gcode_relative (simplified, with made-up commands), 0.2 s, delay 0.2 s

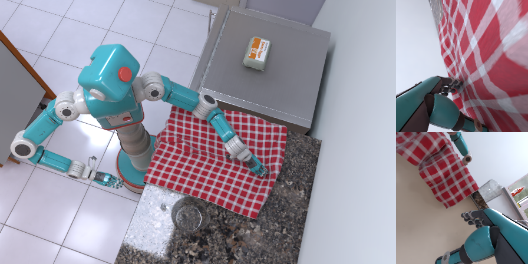R 264 -93 821, 26 43 -86, 44 75 50, 63, tips 10 -8 81, 14 68 82, 3 70 83, -8 70 80, -18 68 68. L 382 476 921, -6 63 -78, -100 -10 0, 63, tips 10 8 81, 14 -68 82, 3 -70 83, -9 -70 80, -18 -68 68. Camera 614 129 2122, -34 12 -93, 27 96 3

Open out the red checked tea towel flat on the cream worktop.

T2 G91 G1 X7.1 Y9.6 Z-0.4 A0.1 B0.1 C0.0 S63.1
T2 M100 (index) -0.5 2.8 1.3
